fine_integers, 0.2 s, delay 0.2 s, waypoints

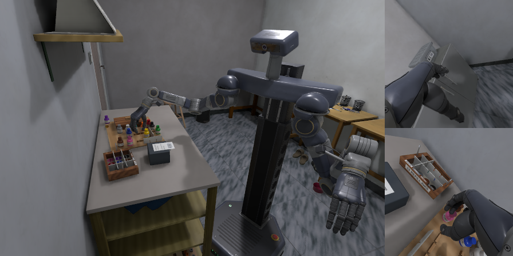R 416 -579 113, 3 3 -100, 100 -1 3, 32, tips 15 23 124, 24 70 125, 6 70 125, -10 40 66, -22 39 60. L 341 419 172, 20 4 -98, -96 -17 -20, 96, tips 15 12 123, 21 -106 124, 4 -106 125, -13 -107 122, -28 -104 102. Base. Camera 975 439 680, -63 -64 -44, -72 69 3
41571,-57852,11346,22288,22098,679,3205,1464,2321,12409,2374,7026,12529,606,7026,12526,-1016,3990,6606,-2173,3930,5967,34079,41871,17217,-22796,19162,-1958,9600,1505,1200,12308,2110,-10568,12423,401,-10621,12529,-1254,-10690,12154,-2814,-10438,10222,0,0,0

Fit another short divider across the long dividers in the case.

36488,-61739,11051,16351,26912,234,3173,1483,2350,12404,2372,7011,12528,603,7032,12522,-1024,4010,6557,-2151,3932,5972,34110,41841,17214,-22796,19162,-1962,9600,1505,1200,12308,2110,-10568,12423,401,-10622,12529,-1254,-10690,12154,-2814,-10438,10222,-39,-66,-3
